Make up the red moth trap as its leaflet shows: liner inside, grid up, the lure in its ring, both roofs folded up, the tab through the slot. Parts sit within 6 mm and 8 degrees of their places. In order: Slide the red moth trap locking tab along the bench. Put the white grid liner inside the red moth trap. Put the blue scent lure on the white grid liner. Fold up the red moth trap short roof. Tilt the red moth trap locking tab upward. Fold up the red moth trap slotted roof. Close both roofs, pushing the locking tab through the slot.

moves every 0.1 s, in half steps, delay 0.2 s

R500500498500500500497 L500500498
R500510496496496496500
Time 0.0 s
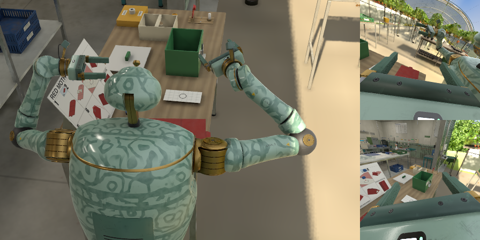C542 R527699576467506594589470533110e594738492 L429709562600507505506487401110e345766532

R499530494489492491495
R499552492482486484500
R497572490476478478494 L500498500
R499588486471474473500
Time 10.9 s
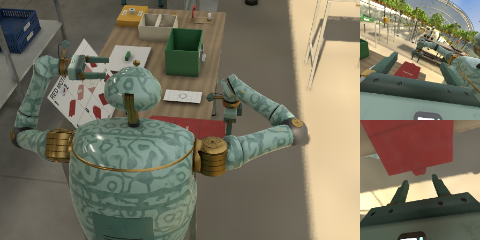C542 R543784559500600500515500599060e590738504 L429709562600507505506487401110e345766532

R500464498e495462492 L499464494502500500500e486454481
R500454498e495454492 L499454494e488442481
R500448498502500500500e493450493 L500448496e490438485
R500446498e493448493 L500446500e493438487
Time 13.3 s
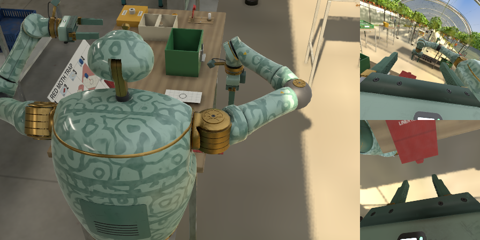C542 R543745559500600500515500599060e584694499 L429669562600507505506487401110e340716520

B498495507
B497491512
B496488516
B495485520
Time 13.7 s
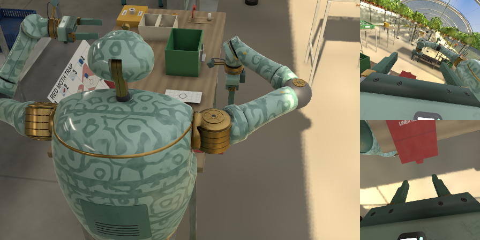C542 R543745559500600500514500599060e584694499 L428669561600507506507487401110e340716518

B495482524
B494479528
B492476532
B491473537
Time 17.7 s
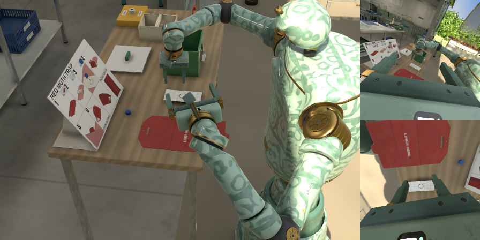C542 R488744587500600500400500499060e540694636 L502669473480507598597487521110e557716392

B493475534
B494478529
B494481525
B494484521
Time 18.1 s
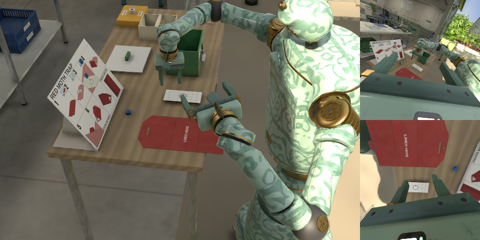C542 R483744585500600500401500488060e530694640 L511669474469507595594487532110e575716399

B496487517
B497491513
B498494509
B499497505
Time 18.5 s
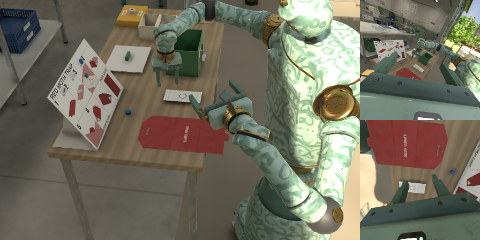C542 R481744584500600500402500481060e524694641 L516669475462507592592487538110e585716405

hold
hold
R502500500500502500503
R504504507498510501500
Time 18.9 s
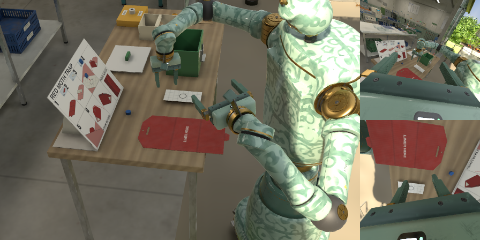C542 R480744583500600500402500479060e522694641 L517669474461507592591487540110e587716406

R509510515497520503504
R515518522495532505500
R517524529494542507505
R520528534494548507500
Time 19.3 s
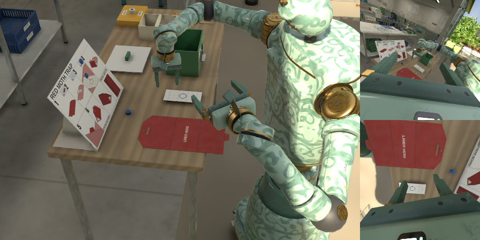C542 R481746584499600499401499487067e524695643 L517669474461507592591487540110e587716406

R522528537492552508506
R523530539492554508500
R523530539492554508505
R521530538492554508500
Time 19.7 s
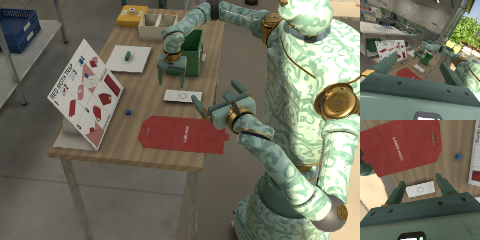C542 R485752591493600495403494522078e532699652 L517669474461507592591487540110e587716406

R523530539492556508505
R523528539492556508500
R523530539492554508506
R521530540492554508500
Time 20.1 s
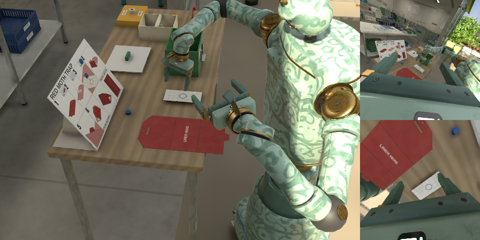C542 R489758600484598494420491560088e543700660 L517669474461507592591487540110e587716406

R521530540492554508505
R523528541492554508500
R523528541492554506505
R523530541492554506500
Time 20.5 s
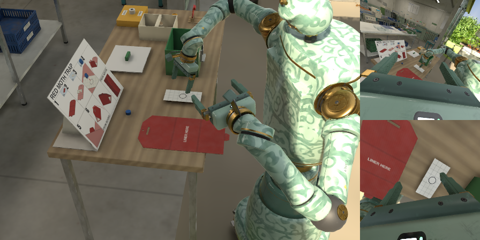C542 R494765609475597496451491587099e553698665 L517669474461507592591487540110e587716406

R523530539492554508504
R522526537494550509500
R519522532494542507500
R512516524495530503500
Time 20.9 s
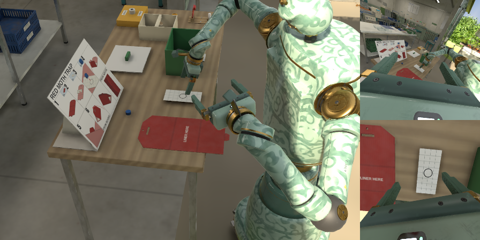C542 R499772617469595501490496599108e560694668 L517669474461507592591487540110e587716406

R508510517498520501500
R506506508500512502500
R503502503500506502500
R501500502
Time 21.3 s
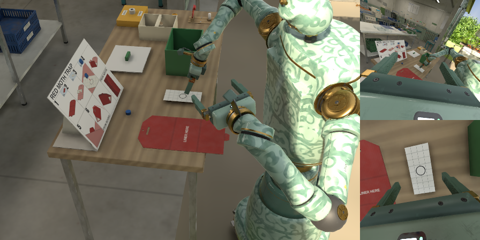C542 R501776623467594505514499599108e563693669 L517669474461507592591487540110e587716406

hold
hold
R500500500
hold
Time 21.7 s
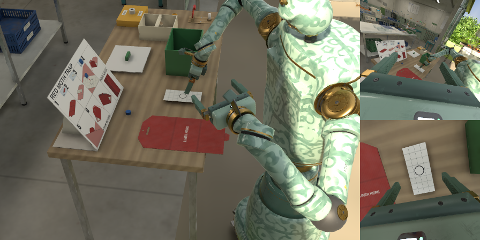C542 R502776623466594506517500599108e563693669 L517669474461507592591487540110e587716406

hold
R489522501500500500495
R477546500
R473554501500498500495
R477552502
R483546502
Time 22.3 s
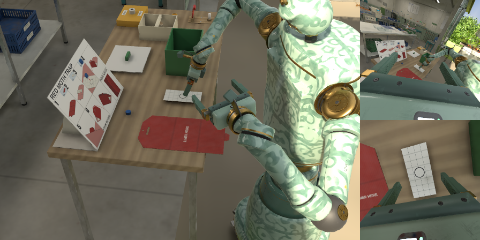C542 R499781623466594506517500599103e560696668 L517669474461507592591487540110e587716406

R487538501
R491522502
R496508501
R500502500
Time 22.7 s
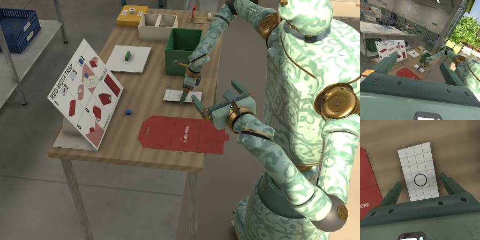C542 R495791624466594506516500599098e555702666 L517669474461507592591487540110e587716406

hold
hold
R500498500500500500496
hold
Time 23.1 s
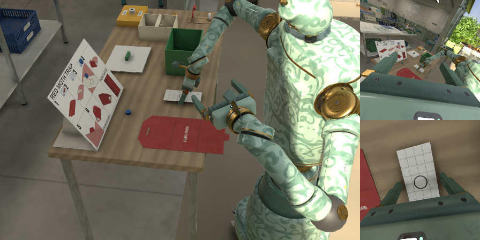C542 R494793624466594506516500599098e555702665 L517669474461507592591487540110e587716406

R500500502500500500496
hold
R502500500500500500496
hold
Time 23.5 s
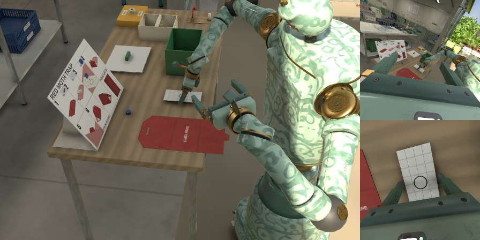C542 R494793624466594506516500599090e555702665 L517669474461507592591487540110e587716406

hold
R500498500500500500496
hold
R500498500500500500496
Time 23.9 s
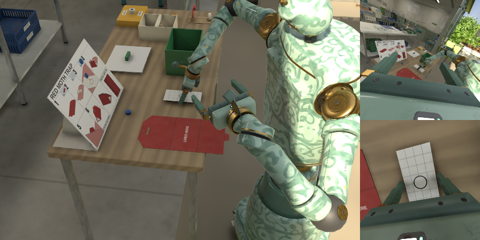C542 R494793624466594506516500599082e555702665 L517669474461507592591487540110e587716406

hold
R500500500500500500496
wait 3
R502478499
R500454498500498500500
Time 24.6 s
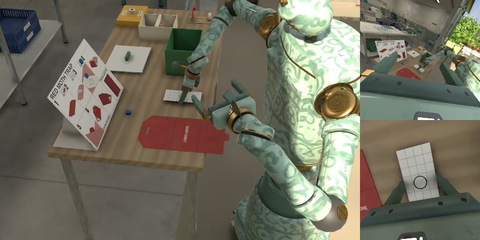C542 R494793624466594506516500599079e555702665 L517669474461507592591487540110e587716406

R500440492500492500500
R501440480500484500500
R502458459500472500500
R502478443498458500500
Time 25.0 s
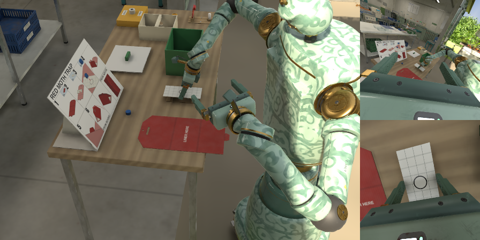C542 R494785623466594505513500599080e557699667 L517669474461507592591487540110e587716406

R503496431498450500500
R505504425500446500500
R505508423500442500500
R505506423498442500500e467516483
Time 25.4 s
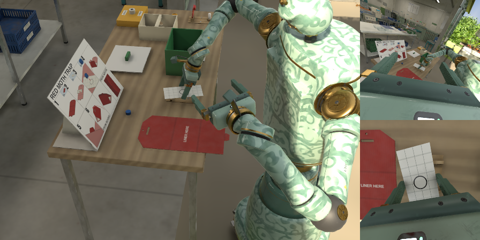C542 R495779612466594495485500599080e556699666 L517669474461507592591487540110e587716406

R505506423498444500500
R507506425498444501500
R509508424498442500500
R509508424500442500500
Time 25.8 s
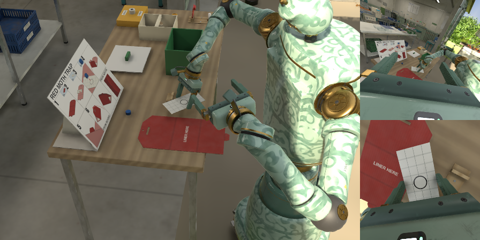C542 R496781595472594482445500584079e548704662 L517669474461507592591487540110e587716406

R509508426500444500500
R508506428498444500500
R507504434498448500500
R506504444500456502500
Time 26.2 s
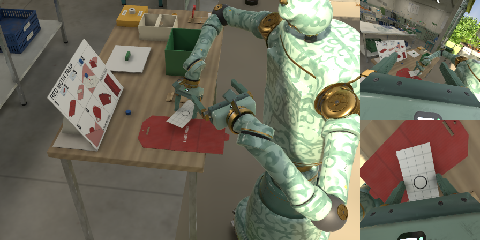C542 R498783579482594472415500553079e540709655 L517669474461507592591487540110e587716406

R507504458500468502500e470504472
R505502474500480500500
R502500486500488500500
hold
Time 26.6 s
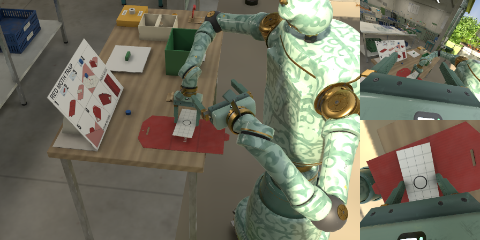C542 R499784566492594467402500522079e532712648 L517669474461507592591487540110e587716406

R500500498500498500500
hold
hold
hold
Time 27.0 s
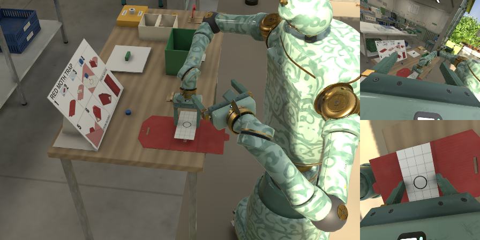C542 R499784564494594467401500516079e530712646 L517669474461507592591487540110e587716406

hold
R497518497500496500500
R495538497500494500500
R495540497
R499532498
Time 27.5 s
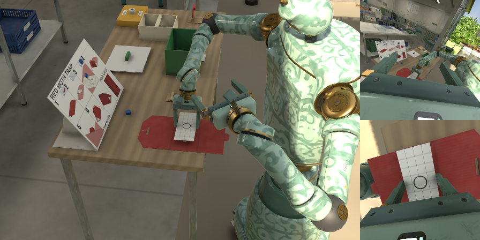C542 R498787564495594467401500514079e530713646 L517669474461507592591487540110e587716406

R500518500
R500508500
hold
R502500500
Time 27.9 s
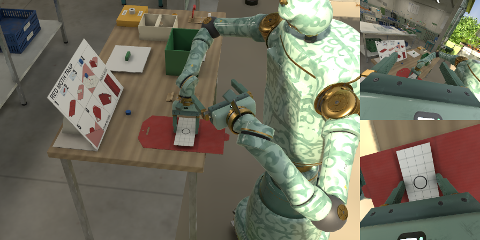C542 R498793563495594466401500514079e529716644 L517669474461507592591487540110e587716406

hold
hold
R500504500
R500506500500500500517
R500504500
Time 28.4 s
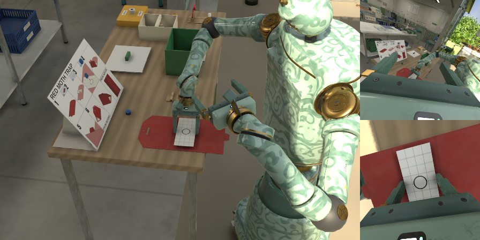C542 R498793563495594466401500514079e529716643 L517669474461507592591487540110e587716406

hold
hold
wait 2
R502480507
R500458516500502500500
